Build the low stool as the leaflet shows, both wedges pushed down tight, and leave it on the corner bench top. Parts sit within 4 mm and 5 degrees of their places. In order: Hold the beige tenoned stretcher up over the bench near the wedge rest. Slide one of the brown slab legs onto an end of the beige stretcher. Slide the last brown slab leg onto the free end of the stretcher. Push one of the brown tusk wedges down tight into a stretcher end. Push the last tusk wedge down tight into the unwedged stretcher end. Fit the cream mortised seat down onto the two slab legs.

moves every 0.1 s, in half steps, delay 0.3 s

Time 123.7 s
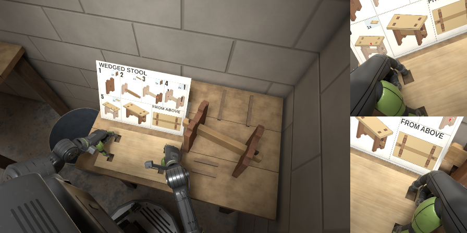C562 R480742326463592511524499597051t515501624i515592625m506543574r490540566l478539560e514717226 L420742340537592491475501403052t515499624i515408625m506456574r490460566l478461560e349704261

hold
hold
hold
R501506498 L501508498
R503516499499500502500 L503516499
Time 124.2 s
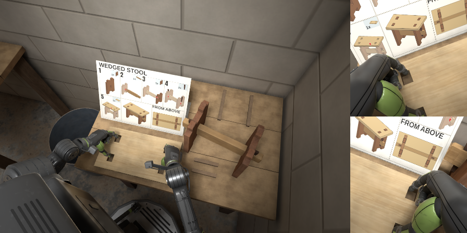C562 R480742326463592511524499597051t515501624i515592625m506543574r490540566l478539560e514717226 L421742340537592491475501403052t515499624i515408625m506456574r490460566l478461560e350704261

R503524499 L504522498
R503524499 L504524498
R503524499 L503526499501500503500
R503522499 L503522499
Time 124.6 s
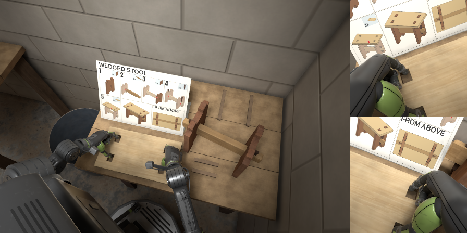C562 R481745326463592510524499597051t515501624i515592625m506543574r490540566l478539560e514718226 L421744340537592491475500403052t515499624i515408625m506456574r490460566l478461560e350704261

R501516498 L501518498500500500500
R501510498 L501512498
hold
R501502498
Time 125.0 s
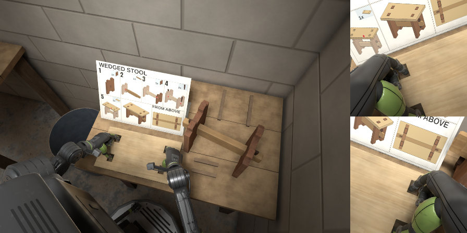C562 R481750326463592510524499597051t515501624i515592625m506543574r490540566l478539560e513718225 L421750340536593491475500403052t515499624i515408625m506456574r490460566l478461560e352705260

hold
hold
Rt500505500i500495500 Lt500495500i500505500
hold
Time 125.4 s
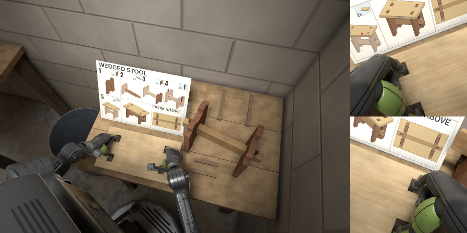C562 R481751326463592510524499597051t515501624i515592625m506543574r490540566l478539560e512719224 L421751340537593491475500403052t515499624i515408625m506456574r490460566l478461560e352705260

Rt500505500i500495500 Lt500495500i500505500
Rt500504500i500495500 Lt500495500i500505500
Rt500504500i500495500 Li500505500
Rt500504500i500495500 Lt500496500i500505500
Rt500504500i500495500 Lt500496500i500505500
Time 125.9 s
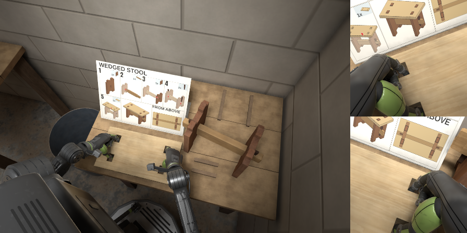C562 R481751326463592510524499597044t515506624i515587625m506543574r490540566l478539560e512719224 L421751340537593491475500403045t515494624i515413625m506456574r490460566l478461560e352706260

Rt500504500i500499500 Lt500496500i500505500
Rt500504500 Lt500501500i500501500
Rt500504500i500494500 Lt501492499i501509499m500500499r500500499l500500499
Rt500513499i501484499m500500497r500501498l501501498 Lt501482498i502518498m500500497r500500497l501500497
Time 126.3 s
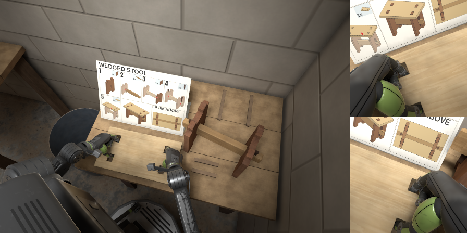C562 R481751326463592510524499597037t515511624i515582625m506543574r490540566l478539560e512719224 L421751340537593491475500403037t515489624i515418625m506456574r490460566l478461560e352706260

Rt501522497i502476496r500500497 Lt502475496i503525495
Rt502524496i503475495m500500497l501500497 Li502524496m500500497r500500497l501499497
R501498498t502526496i503474495m500500497r500500497l501500497 L501498498t501474496i502526495m500500497r500500497l501499497
Rm500500497r500500497 Lm500500497
Rm500500497r500500497l500500498 Lt502474496m500500497r500500497l500500498
Rt501526495m500500497r500500497l500500498 Lm500500497r500500497l500500498
hold
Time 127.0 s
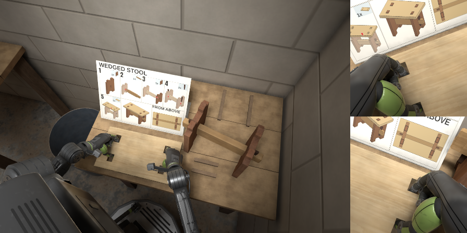C562 R481751326463592510524499597034t515512624i515580625m506543570r490540563l479539557e512719224 L421751340537593491475500403035t515488624i515420625m507456570r490460562l479460556e352706260

Rm500500497r500501497l500501498 Lm500500497r500499497l500499498
hold
L498498499
Rm500501498r500501499l500501498 Lm500499498r500499499l500499499
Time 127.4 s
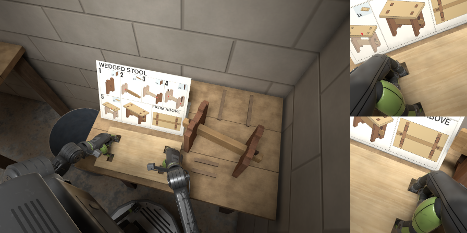C562 R481751326463592510524499597034t515513624i515580625m506544566r490540559l479540553e512719224 L421751340537593491475500403035t515488624i514420625m507456566r490460558l479460553e352706260

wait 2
Rr499501499 Lr499499499e508506493
Le522512485
Le533516480
R500494500 L501494498e530514480
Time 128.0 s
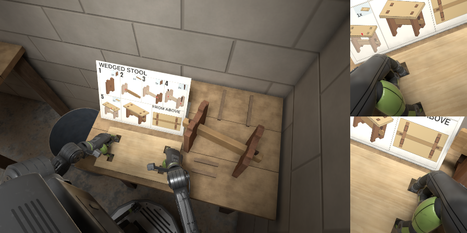C562 R481751326463592510525499597035t515513624i515580626m506545563r490542557l478541551e512719224 L421751340537593491475500403035t515487624i515420625m507455563r490458557l478458551e352705260

R501484498 L501484498e515508490
R500468500 L500468500e499502502
R502452501 L500452504e490498513
R500438504500502500500 L497440512501504498500e486500529
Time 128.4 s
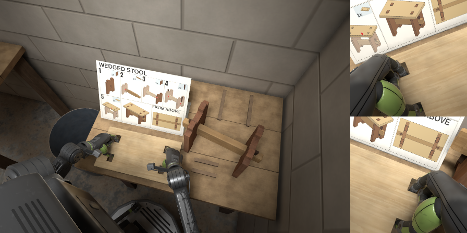C562 R481751326463592510524500597035t515513624i515580626m506545563r490542556l478541551e512719224 L421751340536593491475500403035t515488624i514420625m507455563r490458556l478458551e357708256

R498430511500506500500 L499432525501508498500e476502553
R495428516500510500500 L498428536500508500500
R493428517500510500500 L498426540500510500500
R494426515500510500500 L498424540502510501500
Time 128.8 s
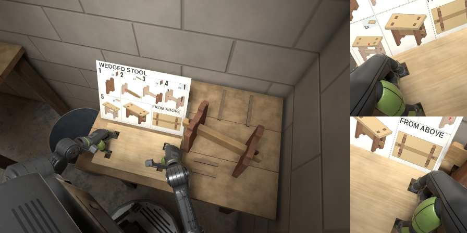C562 R480741327463592511526499597035t515513624i515580626m506545563r490542556l478541551e513718227 L421741342537592490473500404035t515488624i514420625m507455563r490458556l478458551e356708259

R495426513500510500500 L500426537502510501500
R497424512500508500500 L500424532500508500500
R497424510500508500500e504474549 L499422530500508500500
R497424510500508500500e522462550 L500422528500508500500
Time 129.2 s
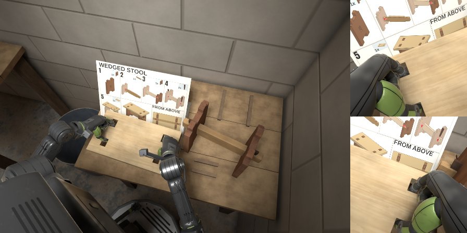C562 R478726331464592513533500594035t515513625i515580626m506545563r490542556l478541551e512716235 L421726351536593488466501406035t515488624i514420625m507455563r490458556l478458551e350708276

R498424508501508498500e540450551 L500422528500508500500
R498422508501506498500e546440552 L501422526500506500500
R500424507500506500500e544434551 L502422524500506500500
R507426504500506500500e547430543 L510424522502506501500t500474495r500499500
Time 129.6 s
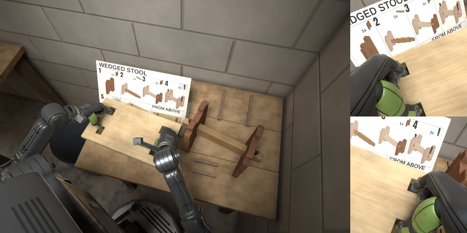C562 R477710334465592516540499592035t515513624i515580626m506545563r490542556l478541551e513710245 L421710357535593485460500408035t515488625i514420625m507455563r490458556l478458551e347704294

R525434501500506500500e554428527 L527432518500506500500
R546448497500506500500e557438505 L545446510500504500500
R565468491e551464483 L562466501501502498500
R577484487e541486468 L573482494501502498500
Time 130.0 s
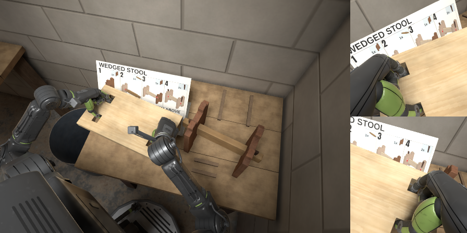C562 R478695337466592518544499590035t516513625i515580626m506545563r490542556l478541551e523697256 L423695363533593484455500410035t514488624i514420625m507455563r490457556l478458551e345697311

R578492485e535494463 L576488489
R580492486500502500500e535494460 L574490488
R578494485 L573492489
R575494486e522504466 L572492491500500500500
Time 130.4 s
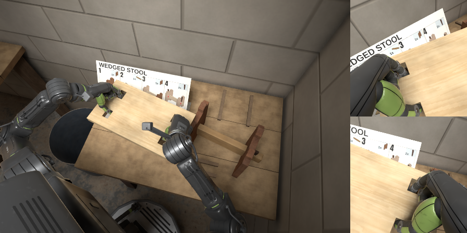C562 R491689335466592519546499589035t516513625i515580626m506545563r490542556l478541551e533688254 L437690363533593482453500412035t514488624i514420625m507455563r490457556l478458551e347687326

R578494485 L575492490
R578494485 L575492490
R580492486 L576492489501502498500
R578492485500502500500 L577492487
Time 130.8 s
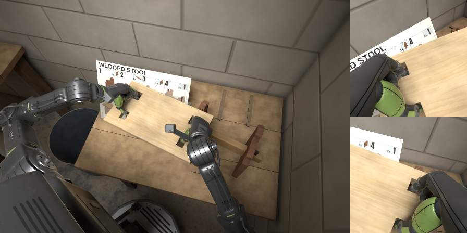C562 R507689333466592519547499589035t516513625i516580626m506545563r490542556l478541551e539688246 L453689361533593482453500412035t515488624i514420625m507455563r490457556l478458551e354676340

R578492485 L577490487e592520525
R578492485 L575490486
R578492485 L574492488503502499500
R576492484 L576492489
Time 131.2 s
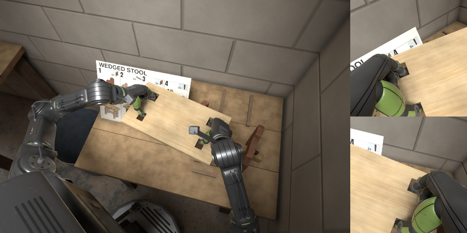C562 R523688331466592519547499588035t515513625i515580626m506545563r490542556l478541551e544687239 L470689359533592482453500412035t514488624i514420625m507455563r490457556l478458551e373683348

R575492486 L576492489
R577492487500502500500 L574492488
R578492485t502525495r500501499l500501500 L575492486
R575490486 L574490488
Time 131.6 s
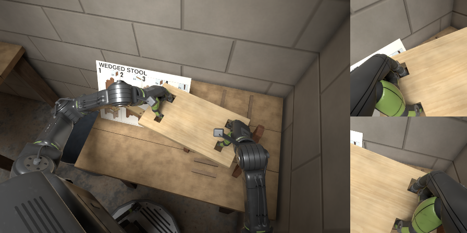C562 R540687328466592519547499588035t515513625i515580626m506545563r490542556l478541551e548684233 L486688357533593482452500412035t515488624i514420625m507455563r490457556l478458551e392685352

R575492486 L574490488
R568496486 L569496489503502499500
R555508488 L556508491
R537514492 L539516493
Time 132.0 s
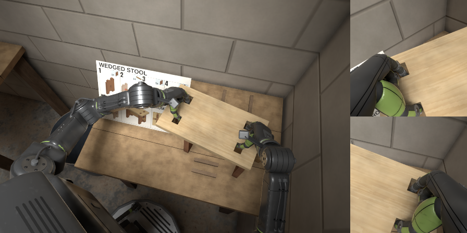C562 R556687326466592519548499588035t516513624i516580626m506545563r490543556l478542551e550681230 L503687355533593482452500412035t515488624i514420625m507455563r490457556l478458551e409686351

R517516494 L516516496
R502512497 L501512498
L496504500
hold
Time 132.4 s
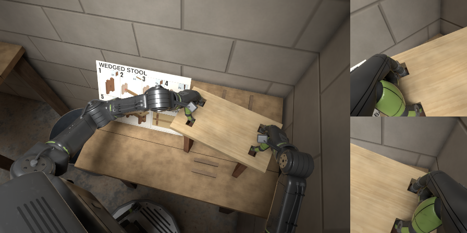C562 R567690324466592519548499588035t516513624i516580626m506545563r490543556l478542551e551679228 L514691354533593482451500413035t515488624i514420625m507455563r490457556l478458551e420685349

hold
R499494497500502500500 L498496499500500500500
hold
hold
R497500498 L497504498501502498500
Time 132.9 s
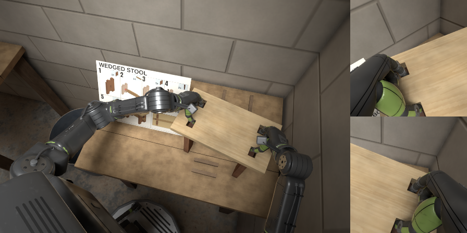C562 R567691324466592519548499588035t516513624i516580626m506545563r490543556l478542551e551681228 L514692354533593482451501413035t515488624i514420625m507455563r490457556l478458551e420687349

R496508495499502497500 L497512498
R498512496 L498514499
R498508499 L498510499
R498502499
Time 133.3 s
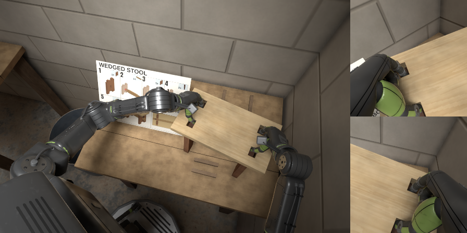C562 R567692324466592520549499587035t516513624i516580626m506545563r490543556l478542551e551681228 L514693354533593482451500413035t515488624i514420625m507455563r490457556l478458551e419687348

L497500498
hold
hold
Rt501513499i501487499 L498500499t500487499i502513499
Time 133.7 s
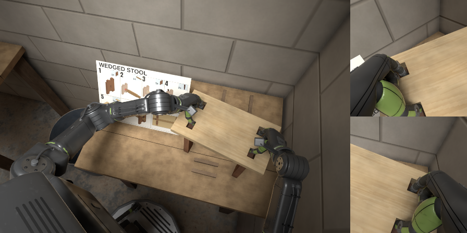C562 R567694324468592520549499587035t516513624i516580626m506545563r490543556l478542551e551682227 L514696354534592482451501413035t515487624i514420625m507455563r490457556l478458551e418689348

R498496499t500501500i500500501 L498496499t499500500i500501500
R498496499501500498500t500498500i500502500 Lt500502500i500498500
Rt500496500i500504500 Lt500504500i500496500
Rt500493499i500507499m500499503r500499502l500499501 Lt500506500i500493500m500501503r500501502l500501501
R497496498t499494500m500500506r501497503l501497503 L499496497m500501507r500502504l500501503
R497486498t499498500i499502500m500498507r500498506l501498506 L499488497t500502500i500497500m500502507r500501503
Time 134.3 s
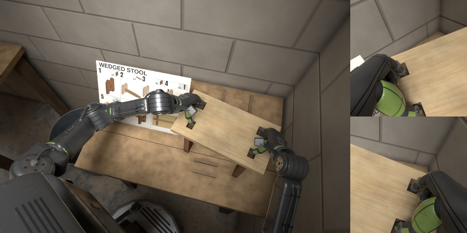C562 R568694324468593520549498587038t516510624i516582626m506545563r490543556l478542551e551682227 L514696354533592482451501413039t515490625i514418625m507455563r490457556l478458551e419688348

R498474496m500500506r500499504l501499504 L497478498m500501507r500501506l501502506
R505470487501502498500m500500505l500500502 L485476498502498504500t500496500i501504500m500500505r500501506l501501506e500484512
R515474474500502496500m500501504r500500502l500500502 L469480501504496505500t500490500i501510500m500499501r500501503l501501503
R530486453495502488500 L447484508t500501500i500499500m500499502r500500503l500500502
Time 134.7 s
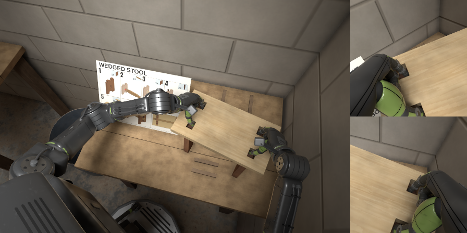C562 R567693324468593520549498587046t515505624i515588626m506543569r490540560l478540555e551682227 L514694354533592482451501413045t515495625i514412626m507457570r490459560l478460554e419688348

R541496438492502482500r500500502 L426488515502502501500t500503500i500497500
R539498444488500481500r500500502l500500502 L423496513501502503500
R529496461486498485500t499500500r500500502 L436498507498502503500
R521496475489498487500r500500502l501500501 L454500503498500503500
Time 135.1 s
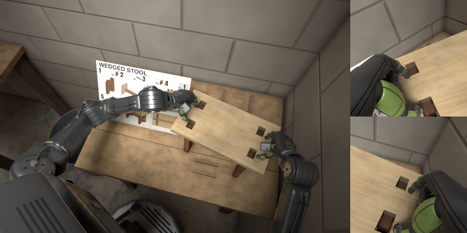C562 R573689317474595519551496586045t516506624i515587626m506544574r490541563l478540557e553680223 L506690355532594484452502412039t516490625i515416626m507456573r490460565l478461559e416686350

R512496484493498492500r500500502l501500501 L471500502
L487498499501500503500
R499496497
hold
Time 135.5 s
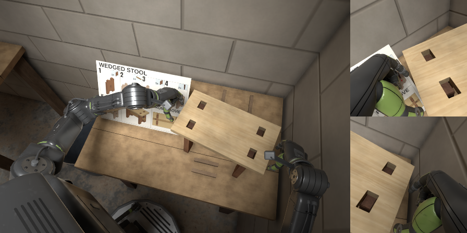C562 R580689308485598511549498587044t515506624i515587626m506544574r490541565l478540559e555677218 L493690356530594484452501412044t515494625i515413626m507456574r490459566l478461559e404686352

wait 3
L497498498
R496496500 L496498500
hold
hold
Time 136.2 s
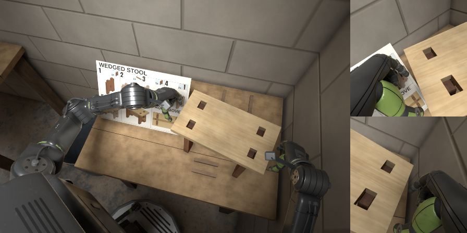C562 R580688308485598510549499587044t515506624i515587626m506544574r490541566l479540560e555676217 L493690356529594484452500413044t515494625i515413626m507456574r490459566l478461559e402686352

hold
R498508499 L499508497
R498518499 L500518496501500498500
R496526500500498500500 L501524494
R494526499 L504526493499498497500
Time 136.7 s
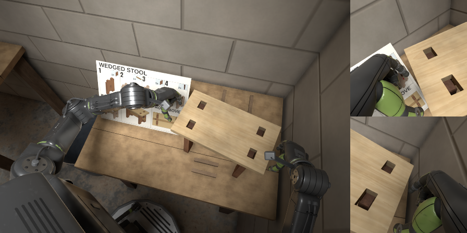C562 R580688308485598510549498587044t515506624i515587626m506544574r490541566l479540560e555676218 L492690357529594484452500413044t515494625i515413626m507456574r490459566l478461559e402686352

R489518503 L509516492
R484506507 L513506489
R481500510 L515500490
R478500510t501501500i500501500 L513498489
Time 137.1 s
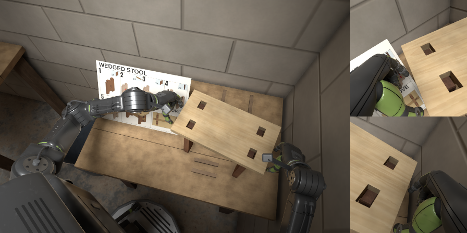C562 R579693308485598510548499588044t515506624i515587626m506544574r490541566l479540560e554679217 L493695356530594484452501412044t515494625i515413626m507456574r490459566l478461559e401689350

R475500511t503506500i502496500m500500499r500500499l500500499 L514500487t504500500
R475500511t504510500i503491500m500500497r500500497l500500497 L515500486i503500500
R473500514t506512500i504488500 Lt508500500i504500500
R470500515t506508500i504490500m500500497r500500497 L514500487
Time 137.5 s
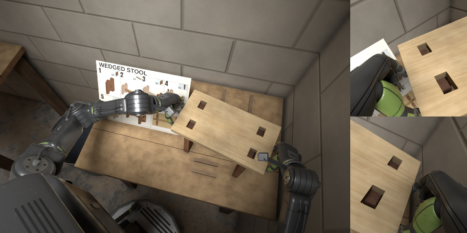C562 R578694309486599510549498587044t511506624i512587625m506544574r490541566l479540560e554680217 L495696355530594485453501412044t511494624i512413625m507456574r490459566l478461559e404689350

Rt506503501i503493501m500500497r500500497l501501498 Lt510501501i505501501
Rt506500501i503495501m500500497l501501498 Lt511501501
R471498513501492503500t506498501i503496501m500500497r500501497l500500498 Lt513501501i506501501
Ri503496500m500500499r500501499l500500499 Li506502501
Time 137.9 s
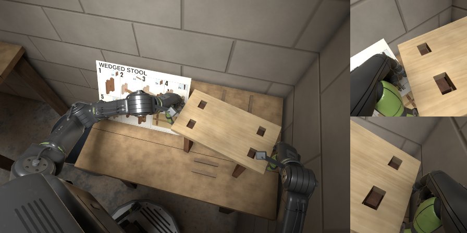C562 R577695310487599510551498586038t509512624i512587625m506544571r490540563l479540557e554680217 L496696355529595486454501411044t508493623i512412625m507456574r490459566l478461559e405689350

Rt507496500i503497500m500500501r500500501l500500501 Lt515501501i507502501
R471494513m500500502l500500502 L513494482t516501501
R473486514i503498501m500500503r500500502 L512486484t517501501i508502501
R475478515t507496501r500500502l500499502 L514480487t518501500
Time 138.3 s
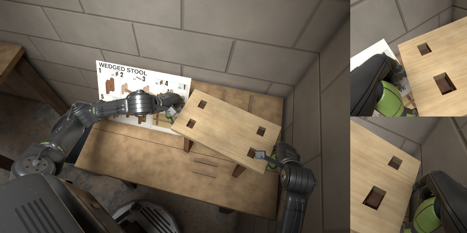C562 R577694310487599509552499586039t508512624i512588625m506544568r490541560l479540555e554680218 L496696355529595486454501411044t509493624i512412625m507456574r490459566l478461559e405689350

R476476518m500500502r500500502 L517474491t519500500i509502501
R476480521t507496501m500500502 L519478495
R477488524503492502500r500500501l501500501 L521486496t518499500i509501501
L518490492i509501501
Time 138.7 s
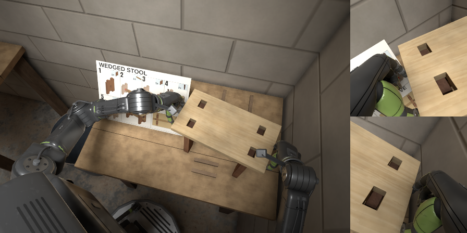C562 R577693310486599509552500586040t508511624i512588625m506544571r490541563l478540557e554679218 L496695356528595485454500411045t510494624i513413625m507456574r490459566l478461559e405688350

Rr500500501
Lt517499500
Lt517498500
Li509502501
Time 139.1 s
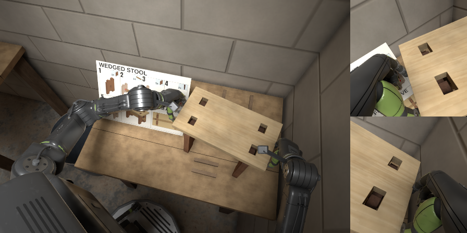C562 R578692312486599508552500585040t508511624i512588625m506544572r490541564l479539558e554678221 L497694358528595485454500411045t511494624i514413625m507456574r490459566l478461559e406688351

R471496513506490501500m500500501 L514492480501506494500
R470500512 L512496479504506493500
R470504512506490501500 L512500479t516498500
R470504515506490501500 L515502481
R470504515 L515502481
R470504515 L515502481i509502500e504502498
